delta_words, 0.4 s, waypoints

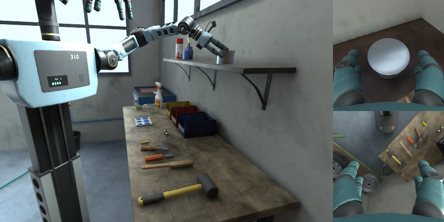R -170 -119 601, 0 100 0, 50 0 86, 112, tips 19 -66 131, 19 66 131, -19 66 131, -19 -66 131. L 275 -10 918, 82 55 -17, -20 0 -98, 112, tips 18 66 131, 19 -66 131, -19 -66 131, -19 66 131. Camera 556, 0 31 95, 100 -1 0

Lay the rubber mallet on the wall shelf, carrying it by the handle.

R left 1 tipaway 0 L left 155 up 29 near 20 tipaway 0m500499500r500500500
